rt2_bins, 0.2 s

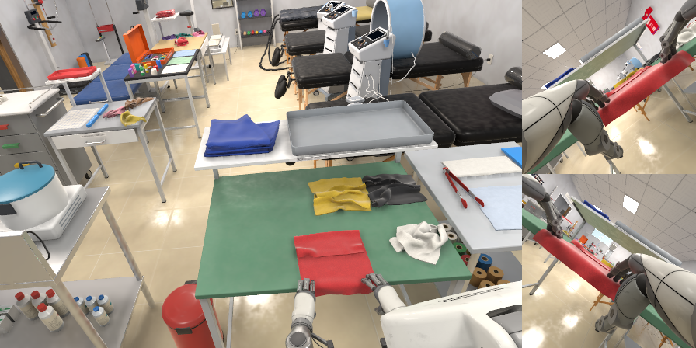R 592 -98 -20, 64 13 -76, 74 15 65, 87, tips 11 2 134, 25 105 135, 6 106 135, -11 104 131. L 603 114 -19, 63 -15 -76, -74 16 -65, 90, tips 11 -2 134, 25 -110 136, 7 -106 135, -11 -104 131. Base. Camera -103 220 1028, 82 1 -57, -6 -99 -10

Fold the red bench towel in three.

0 129 129 132 130 119 128 79 128 129 128 128 123 128 128 123 128 128 123 128 130 128 133 126 117 127 61 128 127 128 128 127 127 128 133 128 128 129 128 128 128 128
